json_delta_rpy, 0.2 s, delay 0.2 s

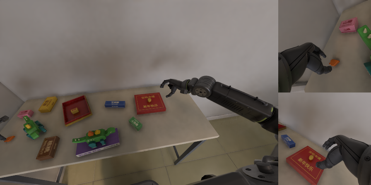R 513 -250 188, 21 42 -88, 95 12 29, 53, tips 12 6 105, 20 72 106, 6 72 105, -8 34 55, -18 33 50. L 500 639 47, -3 2 -100, -55 -83 0, 20, tips 13 -16 104, 13 -62 105, 5 -36 62, -8 -34 56, -18 -33 50. Base. Camera 133 -17 586, 70 -15 -70, -21 -98 0

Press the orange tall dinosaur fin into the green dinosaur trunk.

{"right": {"grip": 0.65}, "left": {"position": {"x": 0.4, "y": 0.1, "z": -10.2}}}
